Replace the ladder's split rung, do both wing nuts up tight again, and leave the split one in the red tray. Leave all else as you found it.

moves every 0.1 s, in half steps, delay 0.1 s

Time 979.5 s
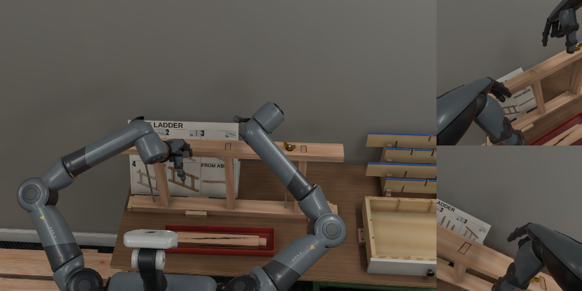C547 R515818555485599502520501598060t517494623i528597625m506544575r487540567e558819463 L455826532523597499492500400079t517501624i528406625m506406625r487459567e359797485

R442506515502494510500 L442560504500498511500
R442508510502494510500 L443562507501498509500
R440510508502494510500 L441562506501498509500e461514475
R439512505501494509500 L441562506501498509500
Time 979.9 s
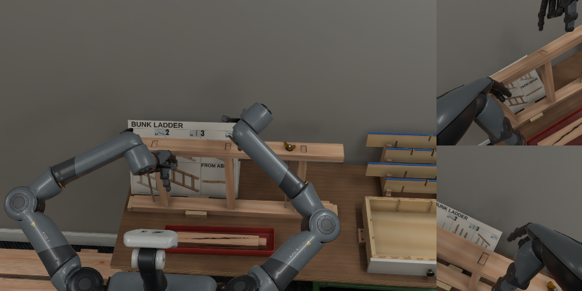C547 R502819557477597503515500599060t517494623i528597625m506544575r487540567e555821468 L441839533516599499493500400079t517501624i528406625m506406625r487459567e349802480

R440512503501496509500 L443560507501498509500
R442512504501496507500 L441562506499498508500
R441510506501496507500 L441562506501498509500
R439510505501496509500 L441562506501498509500
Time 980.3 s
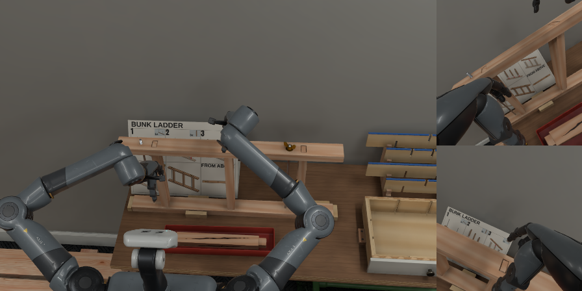C547 R489822558471596503512501599060t517494623i528597625m506544575r487540567e551823472 L428853534509600499495500400079t517501624i528406625m506406625r487459567e341806475

R442510504501496509500 L444560505501498509500
R446510506501496507500e483502515 L444560505501498509500
R453508504502496505500 L448562506501498509500
R469506502502498505500 L455568505500498506500
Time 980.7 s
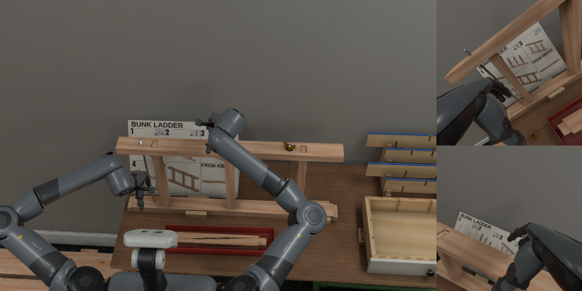C547 R476824559466594502509501600060t517494623i528597625m506544575r487540567e547824477 L416866535503600500496500400079t517501624i528406625m506406625r487459567e335809469

R482504501 L466572503500500504500
L482576501e498512504
L494580500501500503500
L498582499
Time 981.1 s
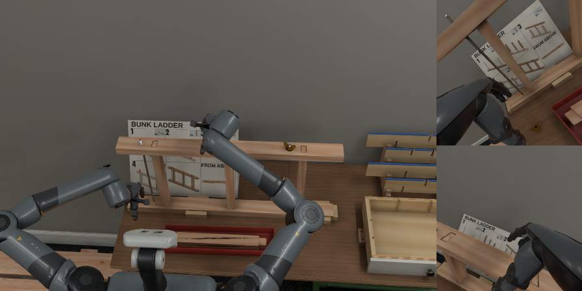C547 R472825560464593503508500600060t517494623i528597625m506544575r487540567e545825478 L409883536500600500496500400079t517501624i528406625m506406625r487459567e333813467

L500582500
L500578500
L500572500
L500560500
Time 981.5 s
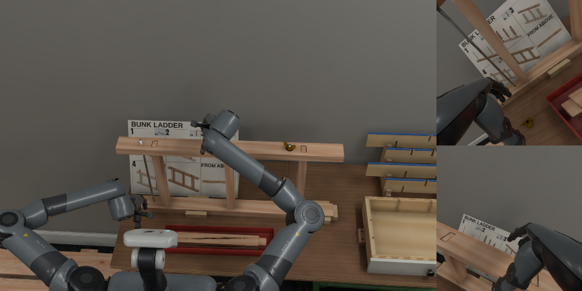C547 R472825560464593503508500600060t517494623i528597625m506544575r487540567e545825478 L409900536499600500496500400079t517501624i528406625m506406625r487459567e334819472

L500544500
L501528498
L498516499
hold
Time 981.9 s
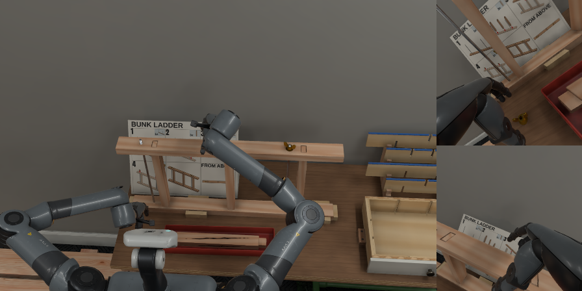C547 R473825560464593503508500600060t517494623i528597625m506544575r487540567e545825478 L409909536499600500496500400079t517501624i528406625m506406625r487459567e335823475

hold
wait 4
R502500501
hold
hold
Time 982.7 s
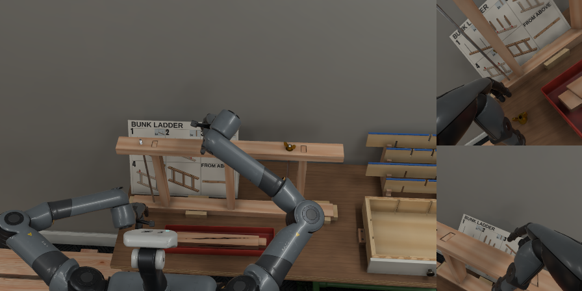C547 R473825560464593503508500600060t517494623i528597625m506544575r487540567e545825478 L409909536499600500496500400079t517501624i528406625m506406625r487459567e335823475

hold
R500502500 Lt500497500i500503500m500504500
R500506500 Lt500491500i499509500m500510500
R500512500 L502504501498504499500t500489500i499511500m500512500
R502518501 L502510501498508499500t500490500i499510500m500512500
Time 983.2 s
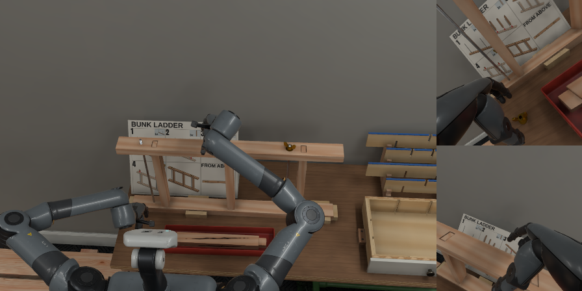C547 R473826560464593503508500600060t517494623i528597625m506544575r487540567e546825478 L409909536499600500496500400067t517495624i527412625m506412625r487459567e335823475

R502520501 L504516502500512500500t500490500i499511500m500512500
R502522501498500499500 L504520502500516500500t500491500i499511500m500511500
R502526501 L502522501498514499500t500491500i500505500m500506500
R501526503 L502522501498508499500t500501500m500501500
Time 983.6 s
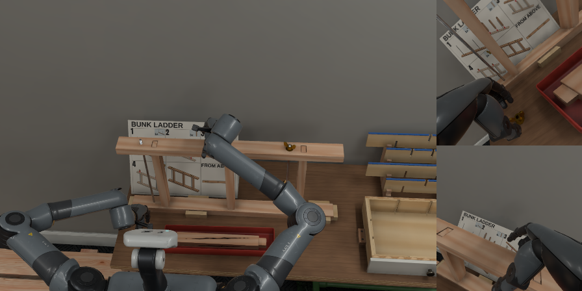C547 R473830560464593502508501600060t517494623i528597625m506544575r487540567e547827477 L410913536499600499486499401041t517484624i526425625m506427625r487459567e335824475

R501522503 L500522500500504500500t500494499i500506499m500505499r500500499
R502518501 L501520498t500499500i500503500m500501500r500501500
R502514501 L501514498t500494499i500503499m500503499
R502508501 L500508500t501485497i499507499m500506498r500500498
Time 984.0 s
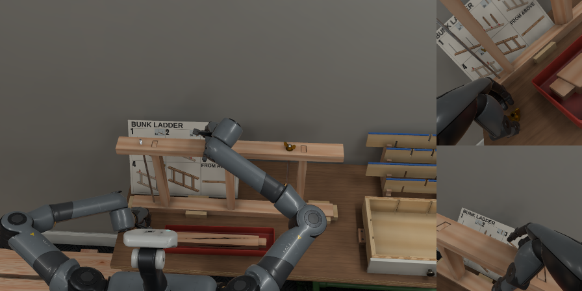C547 R474835561465593502508501600060t517494623i528597625m506544575r487540567e547830477 L410918536499600499483499401033t517480624i526429625m506430625r487460566e336827476

L500504500t500499500i500499500m500499500r500499500
hold
Lr500500501
Li500499500
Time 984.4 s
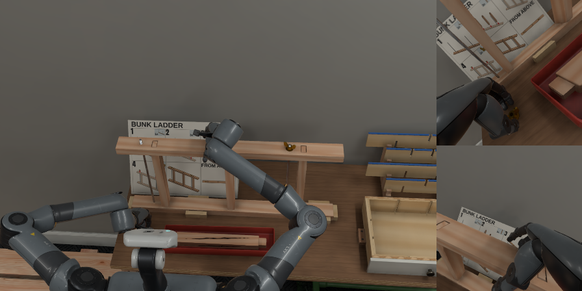C547 R474836561465593502508501600060t517494623i528597625m506544575r487540567e548830477 L410919536499600499483499401030t517476623i526429625m506430624r487459566e336827476

L500500500
L500502500
L500506500
L500508500
L500508500
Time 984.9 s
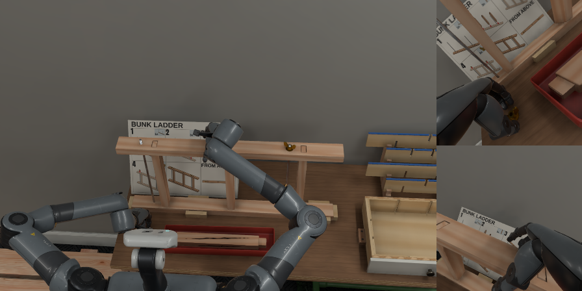C547 R474836561465593502508501600060t517494623i528597625m506544575r487540567e548830477 L410919536499600499483499401032t517478624i526429624m506429624r487460566e336828477

L498508499
L498508499
L500500500
hold
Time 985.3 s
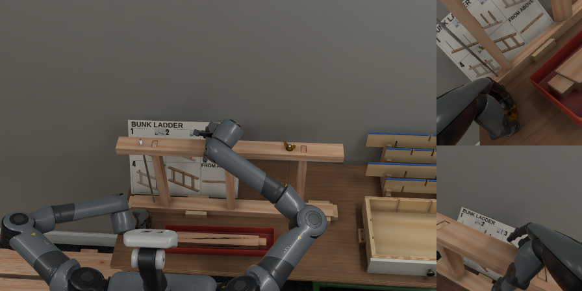C547 R474836561465593502508501600060t517494623i528597625m506544575r487540567e548830477 L410921536500600499483499401032t517478624i526429624m506429624r487460566e336828477

L500500500
hold
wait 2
Lt500498500i500501500m500501500
L497498501t500494500i500504500m500505500
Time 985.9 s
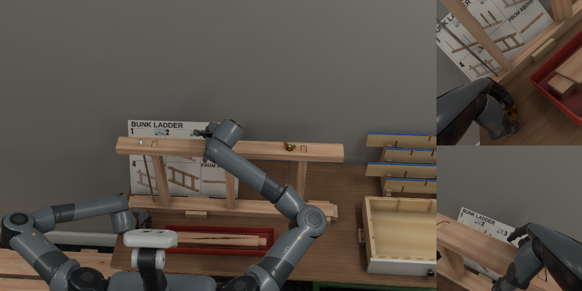C547 R474836561465593502508501600060t517494623i528597625m506544575r487540567e548830477 L410920536499600499483499401032t517478624i526429624m506429624r487460566e336828477

hold
Lt500495500i500504500m500505500
Lt500496500i500504500m500505500
Lt500496500i500504500m500505500
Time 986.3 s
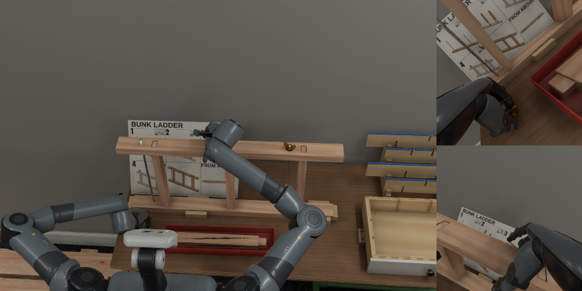C547 R474836561465593502508501600060t517494623i528597625m506544575r487540567e548830477 L410920536499600499483499401021t517472624i525433624m506435624r487460566e336828477

Lt500496500i500504500m500505500
Lt500496500i500504500m500505500
Lt500496500i500504500m500505500
Lt500501500i500504500m500500499
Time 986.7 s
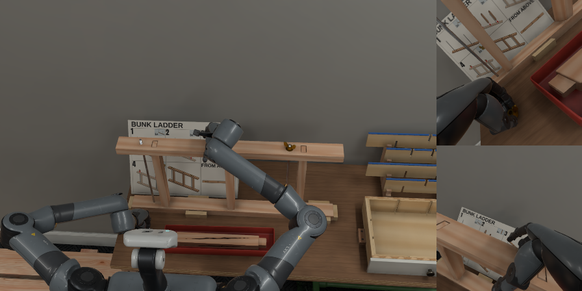C547 R474836561465593502508501600060t517494623i528597625m506544575r487540567e548830477 L410920536499600499483499401012t517468624i525438625m506440625r487460566e336828477

Li500505500m500499499
Li500505500
Lt500498500i500501500
Lt500493498i500500499m500502499r500500499
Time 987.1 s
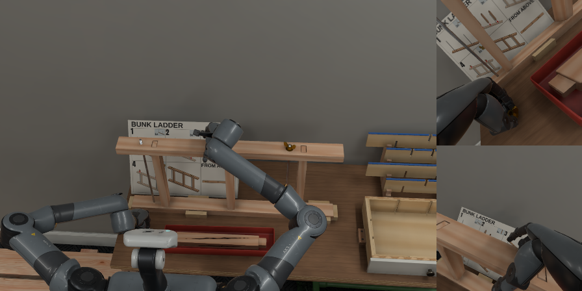C547 R474836561465593502508501600060t517494623i528597625m506544575r487540567e548830477 L410920536499600499483499401012t517470624i524443625m506439624r487460566e336828477

Lr500500497
Lt500495499i500501500
Li500502500m500503500r500500497
Lm500504499
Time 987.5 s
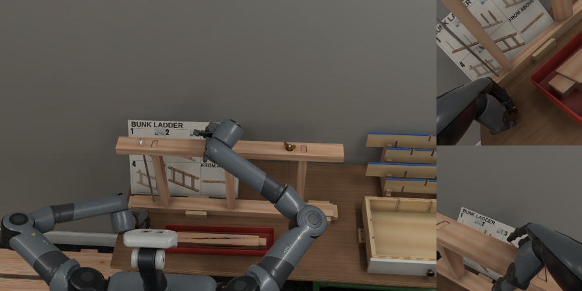C547 R474836561465593502508501600060t517494623i528597625m506544575r487540567e548830477 L410920536499600499483499401010t517467623i525442625m506439624r487460564e336828477

Lt501496499i500502499r500499498
L500502500r500499498
Lt501495499
Rt500506500i499494500 L500500500
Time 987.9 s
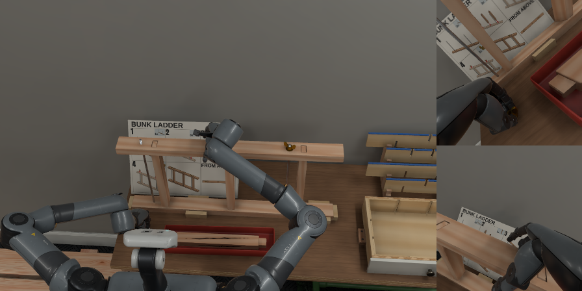C547 R474836561465593502508501600060t517494623i528597625m506544575r487540567e548830477 L410920536499600499483499401010t517467624i524442624m506440625r487459561e336828477

Lr500500499
Rt500506500i499494500 L500494500
Rt500506500i500494500 L500488500r500500499
Rt500506500i500494500 L502482501t500495498i500503499m500503499
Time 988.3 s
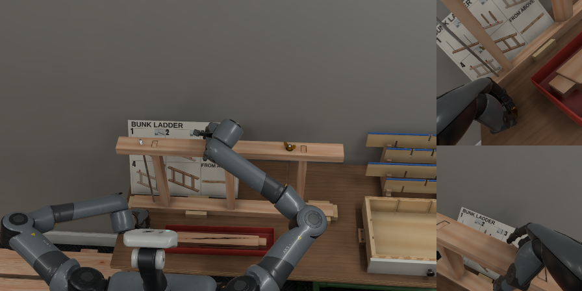C547 R474836561465593502508501600050t517501623i528591625m506544575r487540567e548830477 L410919536499600499483499401008t517466624i524442624m506441624r487459560e336828477

Rt500506500i500494500 L502476501r500499499
Rt500505500i500494500 L500476500
Rt500505500i500495500 L500484500t501495499
Rt500504500i500499500 L500490500r500500499
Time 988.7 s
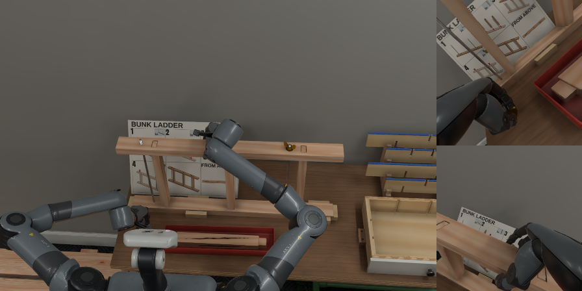C547 R474836561464593502508501600040t517508623i527584625m506544575r487540567e548830477 L410915536499600499483499401008t517466623i524442624m506441624r487458559e336826475

Rt500503500
Rt500503500
Rt500503500
Rt500503500
Rt500503500 L500492500
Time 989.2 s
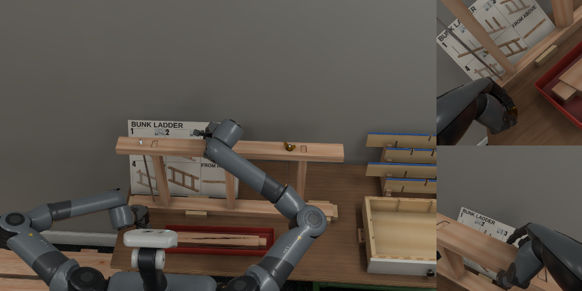C547 R474836561465593502508501600035t517512623i527584625m506544575r487540567e548830477 L410914536499600499483499401008t517466623i524442624m506441624r487458558e335825475

Rt500508500i499490500m500500499r500500499 L500480500
Rt501520497i498477497m500500497r500500497 L500460500502496501500
Rt502532493i497467492 L499438497500492500500
Rm500500497r500500497 L499420497500492500500
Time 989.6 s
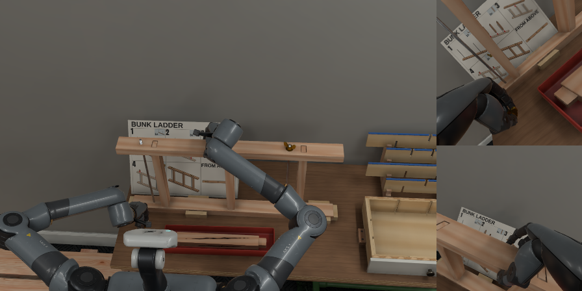C547 R474836561464593502508501600032t517514624i527582625m506544573r487540565e548830477 L410908536499600499485499401008t517466623i524442624m506441624r487458558e335823474

Rt503533492i497467491m500500497r500500497 L501412498500490500500
Rm500500497r500500497 L501410498500490500500
Rm500500497r500500497 L499410497500490500500
L500410500499492502500
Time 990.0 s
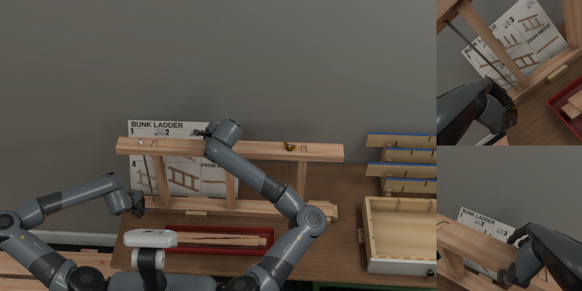C547 R474836561464593502509501600031t516515624i527581625m506544569r487540561e548830477 L410889536500600500493500400008t517466623i524442624m506441624r487458558e333817469

Rm500500497r500501497 L501410503499494502500
L504410506e504472491
Rm500500497r500501498 L505410509e505472493
L506410511
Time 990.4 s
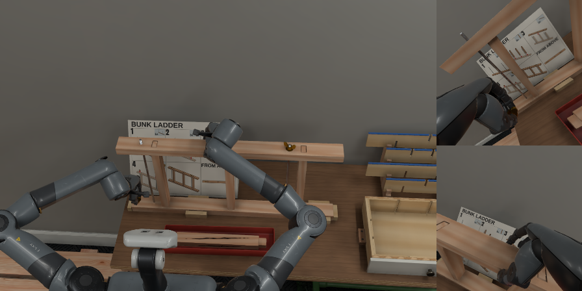C547 R474836561465593502509502600031t516515624i527581625m506544566r487541558e548830477 L410869537499600500497500400008t517466623i524442624m506441624r487458558e333811466

Rm500501498r500501499 L506412511
L507410509
L505410509
L504410510
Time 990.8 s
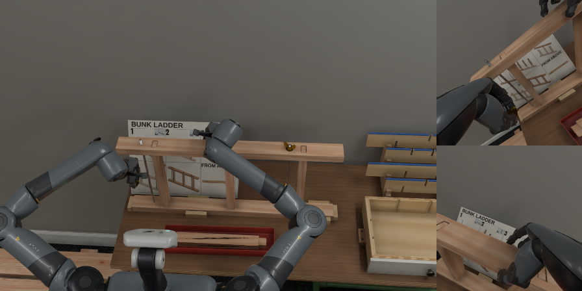C547 R474836561465593502509502600032t516515624i527581625m506545564r486542557e548830477 L411849539499600499496499400008t517466623i524442624m506441624r487458558e335807467

L506410511
L507410509
L507410509e521472511
L507416514
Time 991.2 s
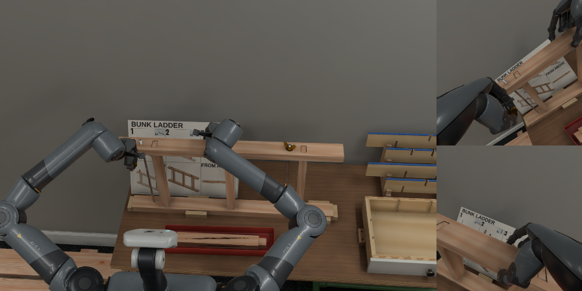C547 R474836561465593502509502600032t516515624i527581625m506545564r486542557e548830477 L412830541499600499496499400008t517466623i524442624m506441624r487458558e338803469

L508430523
L508450538
L510474554
L510492565
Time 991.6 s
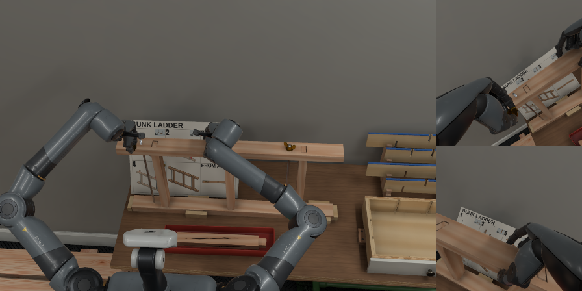C547 R474836561465594502509501600032t516515624i527581625m506545564r486542557e548830477 L414816548499600499496499400008t517466623i524442624m506441624r487458558e344798474

L510500569
L511502567
L510506558
L508508542
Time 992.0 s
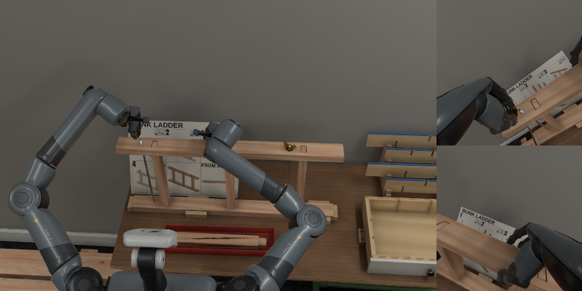C547 R474836561465593502509501600032t516515624i527581625m506545564r486542557e548830477 L416816563499600499496499400008t517466623i524442624m506441624r487458558e353798482

L503508523
L501506509
L501504503
hold
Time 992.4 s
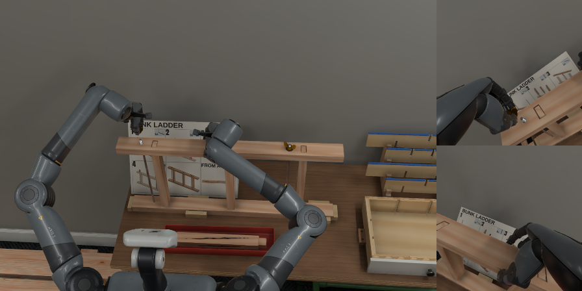C547 R474836561465593502509502600032t516515624i527581625m506545564r486542557e548830477 L417817567499600499496499400008t517466623i524442624m506441624r487458558e356799485

hold
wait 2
L501504498t500495499m500503498
L501508498
L500510500
